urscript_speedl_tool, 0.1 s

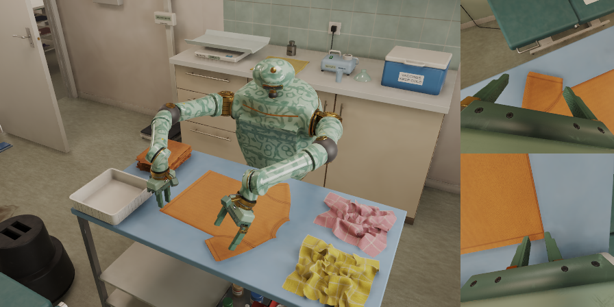R -268 958 1212, 0 100 -1, -55 0 -84, 29. L -32 910 979, -47 86 -18, -40 -3 92, 110. Base. Camera 1001, -1 52 85, 100 2 0

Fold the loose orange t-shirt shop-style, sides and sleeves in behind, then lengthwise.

speedl(in_tool([0.000, 0.000, 0.000, 0.00, 0.00, 0.00]), a=5) # right
rq_move(188) # right
speedl(in_tool([0.000, 0.000, 0.000, 0.00, 0.00, 0.00]), a=5) # left
rq_move(0) # left
set_base([0.000, 0.000, 0.00])
